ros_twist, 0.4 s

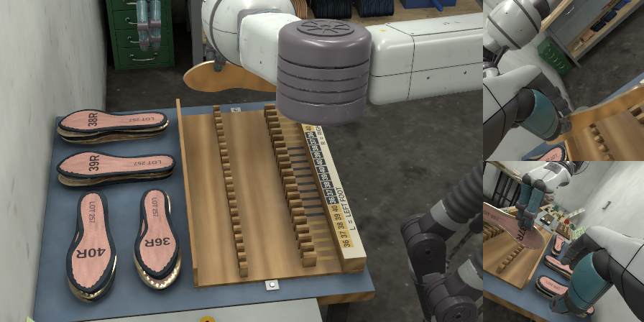R 740 -316 173, 0 34 -94, -1 94 34, 66, tips 22 15 154, 30 101 155, 5 101 155. L 601 -199 181, 14 -5 -99, 2 100 -4, 3, tips 22 -45 153, 31 -67 155, 6 -68 155. Base. Camera 712 1062 993, -10 -75 -66, -99 12 1

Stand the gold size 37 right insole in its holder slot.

right_twist: {linear: {x: 0.072, y: 0.137, z: -0.069}, angular: {x: -0.38, y: -0.01, z: 0.02}}
right_gripper: {position: 0.074}
right_thumb: {thumb_x: 0.000, thumb_y: -0.008, thumb_z: 0.000}
right_index: {index_x: 0.000, index_y: 0.007, index_z: 0.000}
right_middle: {middle_x: 0.000, middle_y: 0.010, middle_z: 0.000}
left_twist: {linear: {x: -0.006, y: 0.002, z: -0.114}, angular: {x: -0.04, y: 0.03, z: 0.13}}
left_gripper: {position: 0.000}
left_thumb: {thumb_x: 0.003, thumb_y: -0.002, thumb_z: 0.001}
left_index: {index_x: 0.000, index_y: 0.000, index_z: 0.000}
left_middle: {middle_x: 0.000, middle_y: 0.000, middle_z: 0.000}
cmd_vel: {linear: {x: 0.000, y: 0.000}, angular: {z: 0.000}}
